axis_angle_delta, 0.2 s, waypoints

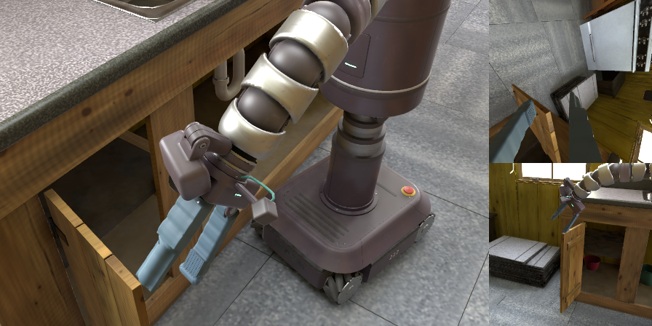R 883 302 841, 70 -3 -72, 72 9 69, 80. Camera 1058 699 1416, -49 -57 -66, -76 64 1

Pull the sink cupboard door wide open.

done
